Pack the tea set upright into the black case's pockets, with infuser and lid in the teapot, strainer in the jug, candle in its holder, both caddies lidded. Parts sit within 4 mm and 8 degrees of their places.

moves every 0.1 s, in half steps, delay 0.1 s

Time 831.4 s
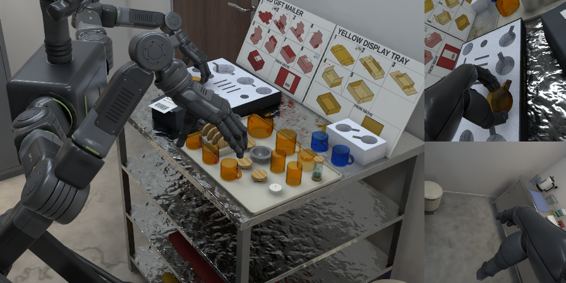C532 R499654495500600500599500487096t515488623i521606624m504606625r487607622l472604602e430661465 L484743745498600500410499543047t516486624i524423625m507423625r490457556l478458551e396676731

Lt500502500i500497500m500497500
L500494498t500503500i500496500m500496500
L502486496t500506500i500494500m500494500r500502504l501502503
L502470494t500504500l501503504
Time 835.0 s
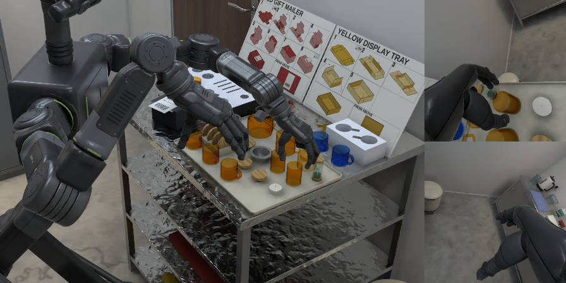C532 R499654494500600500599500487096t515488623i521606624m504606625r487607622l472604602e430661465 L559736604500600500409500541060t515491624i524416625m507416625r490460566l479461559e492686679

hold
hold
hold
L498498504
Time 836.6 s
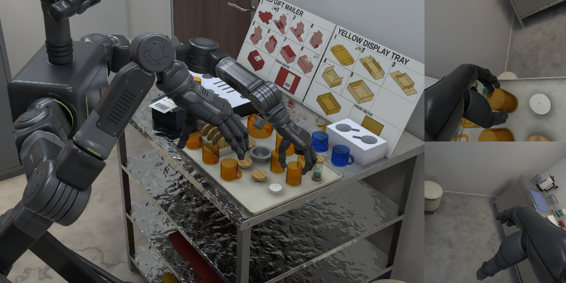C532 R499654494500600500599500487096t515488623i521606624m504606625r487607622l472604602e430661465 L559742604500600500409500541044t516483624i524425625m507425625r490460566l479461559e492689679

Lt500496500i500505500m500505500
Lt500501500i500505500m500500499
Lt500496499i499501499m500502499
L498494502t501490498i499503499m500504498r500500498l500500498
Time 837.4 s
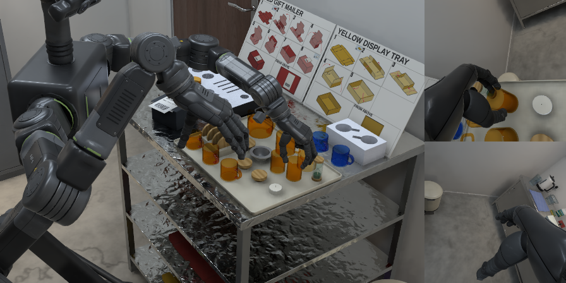C532 R499654494500600500599500487096t515488623i521606624m504606625r487607622l472604602e430660465 L559734605500600500409500541038t515480624i524428625m507427625r490460563l479461556e492684681

L482406543l500500498e486458541
L475420563r500500497l500500498
L468446585
L464472599r500499497l500499498
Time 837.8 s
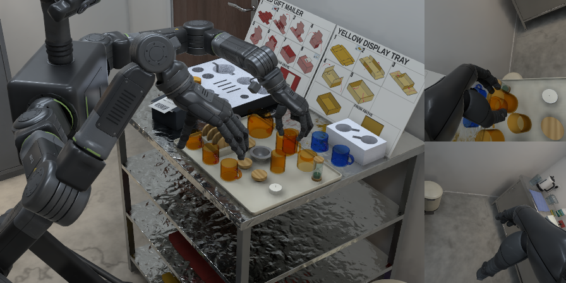C532 R499654494500600500599500487096t515488623i521606624m504606625r487607622l472604602e430661465 L554717617501600500409501541038t515481624i524428625m506428625r490460560l479460554e487677692

L462490604
L460496604
L460498602500500502500r500499498l500499499
L460498602e429494573
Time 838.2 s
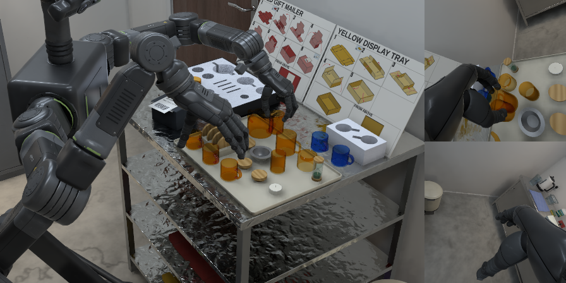C532 R499654495500600500599500487096t515488623i521606624m504606625r487607622l472604602e430661465 L546716638501600500409500541038t515481624i524428625m506428625r490459558l478459552e474678709

L460500602
L460498602t500488498r499499499l500500499
L460496602
L460498602
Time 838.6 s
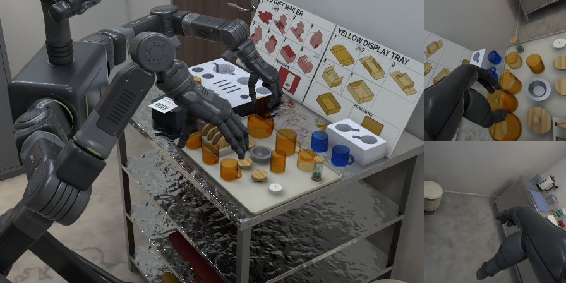C532 R499654495500600500599500487096t515488623i521606624m504606625r487607622l472604602e430661466 L537716660500600500409500541038t515481624i524428625m506428625r490458556l478458551e457678723

L460500600
L460498602
L460498602
L462498600
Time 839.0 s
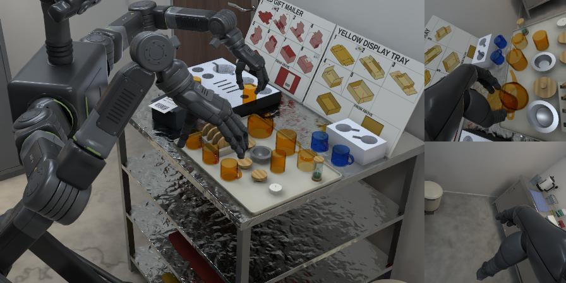C532 R499654495500600500599500487096t515488623i521606624m504606625r487607622l472604602e430661466 L528716682500600500409500541038t515481624i524428625m506428625r490458556l478459551e439677730

L462498600
L462498602
L460498602
L462498602
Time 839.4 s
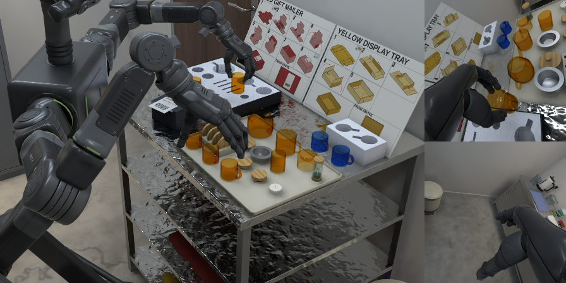C532 R499654495500600500599500487096t515488623i521606624m504606625r487607622l472604602e430661466 L520716703500600500409500541038t515481624i524428625m506428625r490458556l478459551e424675733

L462498600
L462500600
L462498602
L462498600e470504501
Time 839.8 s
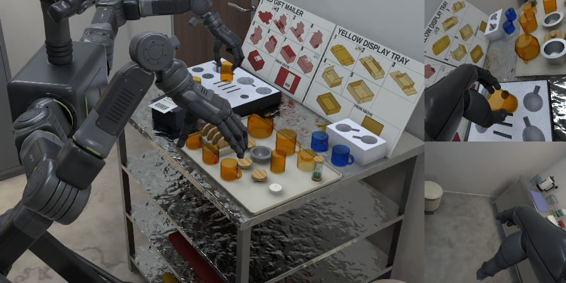C532 R499654495500600500599500487096t515488623i521606624m504606625r487607622l472604602e430661466 L511716725500600500409500541038t515481624i524428625m506428625r490458556l478459551e414673733

L462502600e474506499
L464506597t499487498r500499500e484504499
L464514595
L466518589
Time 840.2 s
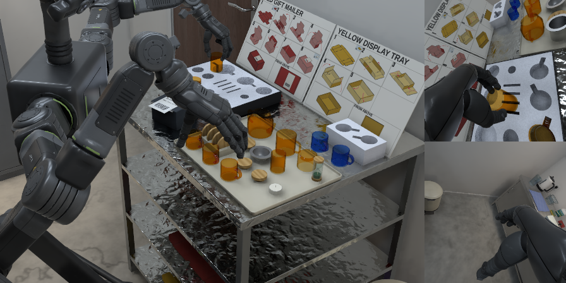C532 R499654495500600500599500487096t515488623i521606624m504606625r487607622l472604602e430661465 L503718746500600500409500541038t514481624i523429625m506428625r490457556l478459551e410674733

L469534583
L473546569
L484550545
L493546522
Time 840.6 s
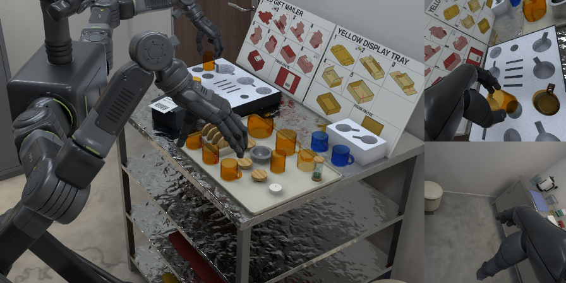C532 R499654495500600499599500487096t515488623i521606624m504606625r487607622l472604602e430661465 L497727761500600500409500541038t513481624i523429625m506428625r490457556l478459551e411675733

L498526506
Lt502487498
hold
hold
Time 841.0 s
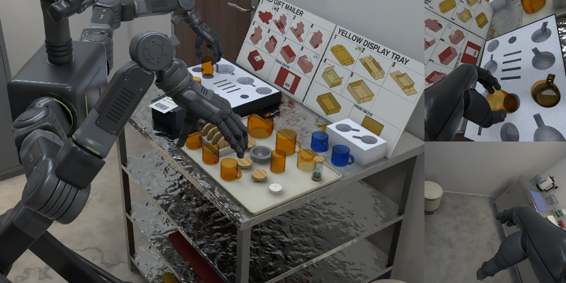C532 R499654495500600499599500487096t515488623i521606624m504606625r487607622l472604602e430661465 L496731762500600500409500541038t514481624i523429625m506428625r490457556l478459551e412675733

hold
hold
L502498496
L504498494
L504498494
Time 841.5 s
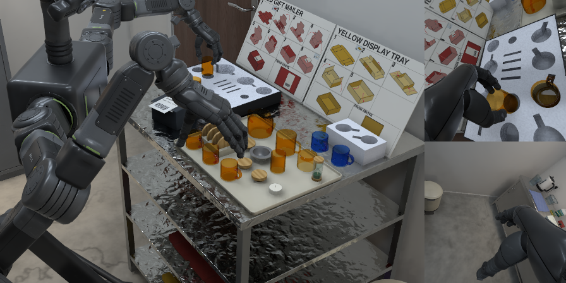C532 R499654495500600499599500487096t515488623i521606624m504606625r487607622l472604602e430661465 L496731762500600500409500541038t514481624i523429625m506428625r490457556l478459551e412675733

hold
hold
L500504494502500498500
L498510492502500496500
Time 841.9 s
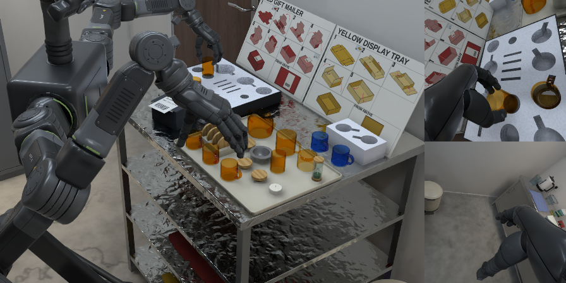C532 R499654495500600499599500487096t515488623i521606624m504606625r487607622l472604602e430661465 L497731761500600500409500541038t514481624i523429625m506428625r490457556l478459551e412675734

L498518494
L500522496
L502524496502500500500
L502524498
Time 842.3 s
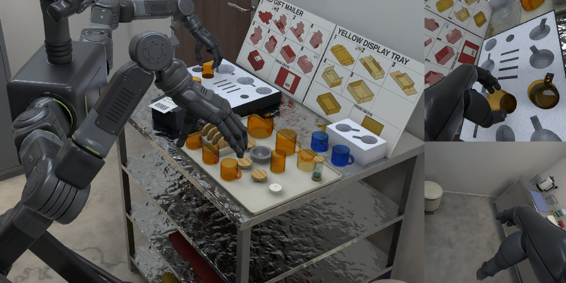C532 R499654495500600499599500487096t515488623i521606624m504606625r487607622l472604602e430661465 L497736761502600501409501541038t514481624i523429625m506428625r490457556l478459551e411676733

L500524498
L500522498
L500512498
hold
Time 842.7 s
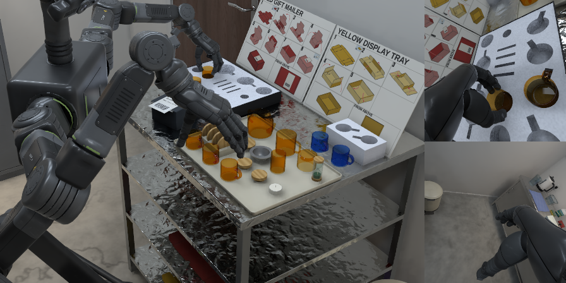C532 R499654495500600499599500487096t515488623i521606624m504606625r487607622l472604602e430661465 L497741761502600502409501541038t514481624i523429625m506428625r490457556l478459551e411676733

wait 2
L500498498t501493499i500503499m500504499
L502500498t499500500i500501500m500501500
Lt500501500i500499500m500499500
Lt500501500i500498500m500498500
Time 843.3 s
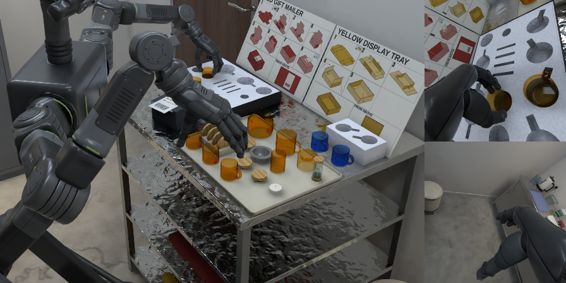C532 R499654495500600499599500487096t515488623i521606624m504606625r487607622l472604602e430661465 L497741761502600502409501541040t514483625i524428625m506427625r490457556l478459551e412676733

Lt500501500i500497500m500497500
L500496498t500502500i500497500m500497500
L500492498t500507500i500491500m500492500r500502503l500501503
L500486496t501506500r500503504
L500472492t501504500r500501505l501502506
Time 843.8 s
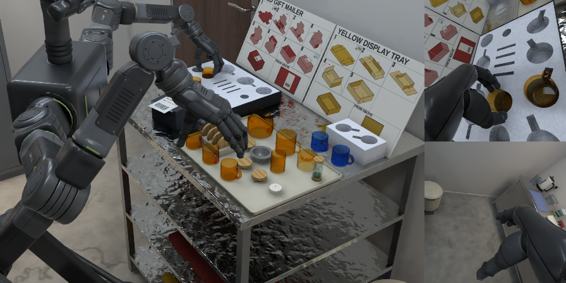C532 R499654495500600499599500487096t515488623i521606624m504606625r487607622l472604602e430661465 L497740761502600502409501541051t514487625i524421626m506421626r490458557l478459552e411676733

L503460482r500500503
L510460450r500500502l501500503
L518470415t500499500r500500502l500500502
L520482395r500500502l500500502e480500499
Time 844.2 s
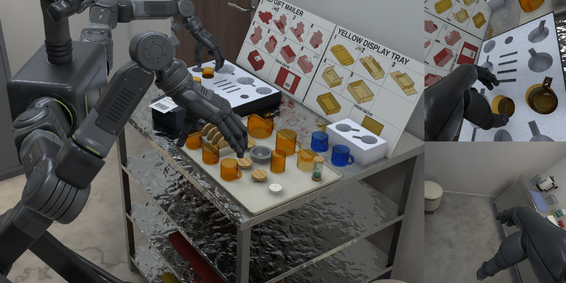C532 R499654495500600499599500487096t515488623i521606624m504606625r487607622l472604602e430661465 L498734754502600502409501541057t515490625i524418625m506418625r490459562l479460557e407674733

L523492391r500500502e490502500
L523496391498500500500r500500502e498496500
L520498393r500500502l501500501
L521498391
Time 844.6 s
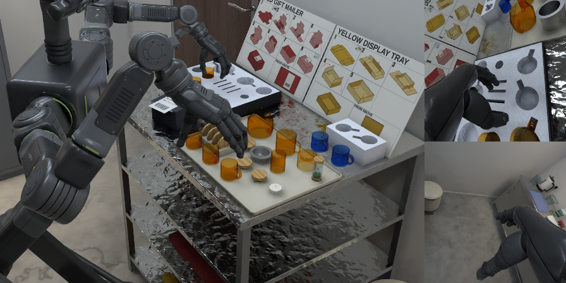C532 R499654495500600500599500487096t515488623i521606624m504606625r487607622l472604602e430660465 L502732734501600502409500541056t515489625i524418625m506418625r490459564l478461559e406674733

L523498389
L523498389r500501501
L523498391
L520500393498500502500
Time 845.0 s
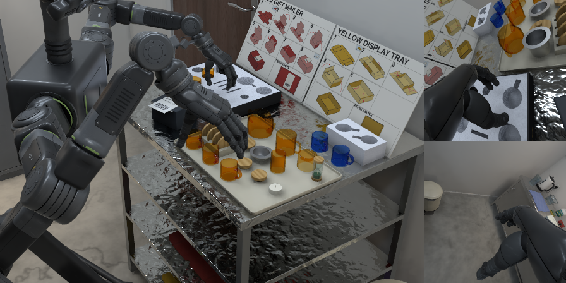C532 R499654495500600499599500487096t515488623i521606624m504606625r487607622l472604602e430660465 L508732708501600502409500541056t515489625i524418625m506418625r490460566l479461559e412672733

L521500391
L521498391
L520498393
L521498391
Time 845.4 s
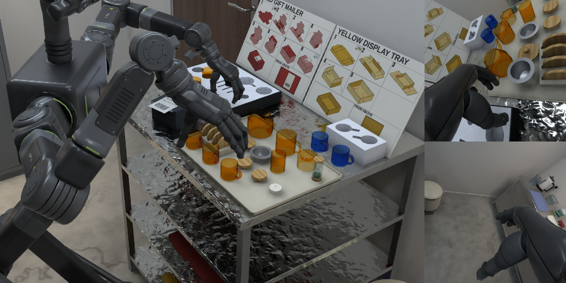C532 R499654495500600499599500487096t515488623i521606624m504606625r487607622l472604602e430660465 L512732685501600501409500541056t515489625i524418625m506418625r490460566l479461559e425675733

L520498393
L521498391
L521500391
L520502393e596516462
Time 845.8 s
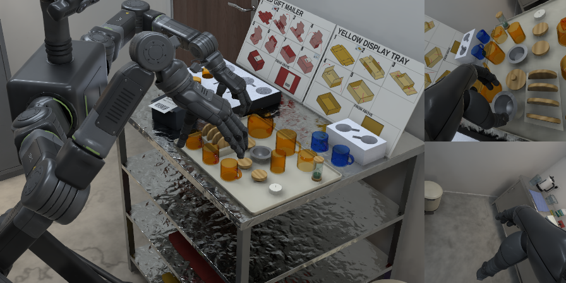C532 R499654495500600499599500487096t515488623i521606624m504606625r487607622l472604602e430660465 L517732663500600501409500541056t515489625i524418625m506418625r490460566l479461559e443680729

L520504393
L520510395
L518522397498500500500
L518538405
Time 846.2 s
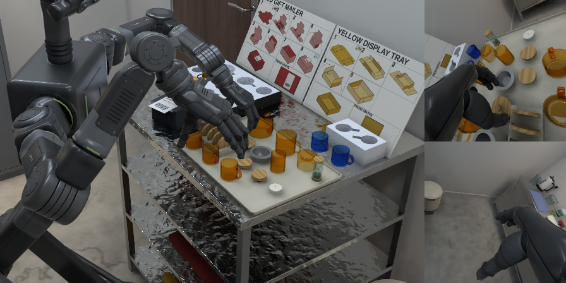C532 R499654495500600500599500487096t515488623i521606624m504606625r487607622l472604602e430661465 L522734640500600501409500541056t515489625i524418625m506418625r490460566l479461559e463684718

L513554418e565530439
L508556446
L503548474500500500500
L498528494
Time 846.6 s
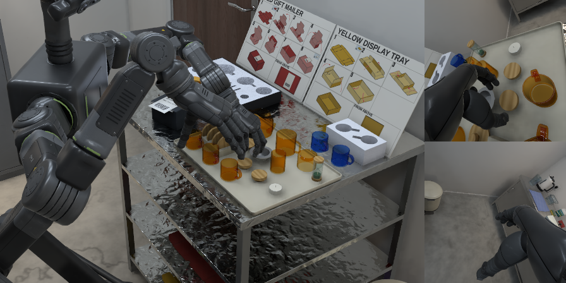C532 R499654494500600500599500487096t515488623i521606624m504606625r487607622l472604602e430660465 L525744626500600500409500541056t515489625i524418625m506418625r490460566l479461559e473689709

hold
hold
hold
hold
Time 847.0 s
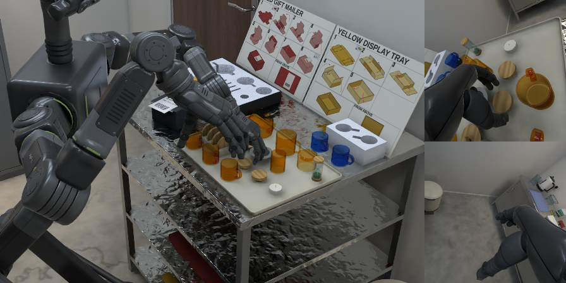C532 R499654495500600500599500487096t515488623i521606624m504606625r487607622l472604602e430661465 L525747625500600500409500541056t515489625i524418625m506418625r490460566l479461559e473691708

L500498502
L500498504
L498498506
hold
hold
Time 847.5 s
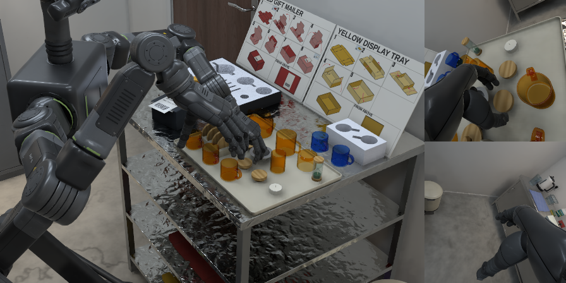C532 R499654495500600500599500487096t515488623i521606624m504606625r487607622l472604602e430661465 L525747625500600500409500541056t515489625i524418625m506418625r490460566l479461559e473690709

hold
L498510500t500496500i500505500m500505500
L498522500
L498522500t500495500i500505500m500505500
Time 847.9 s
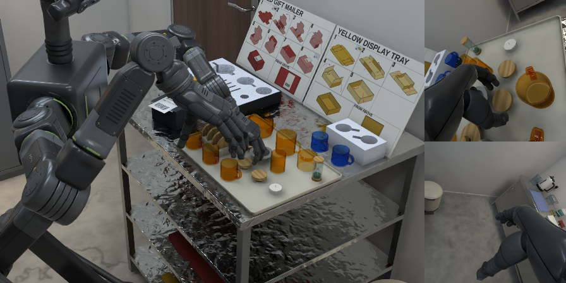C532 R499654495500600500599500487096t515488623i521606624m504606625r487607622l472604602e430661465 L525750625500600500409500541050t515486625i524421625m506421626r490460566l479461559e473692708

L498512500t500496500i500505500m500505500
L500504500t500496500i500505500m500505500
Lt500496500i500505500m500505500
Lt500498500i500501500m500501500
Lt501493499i500502500m500502499r500500499l500500499
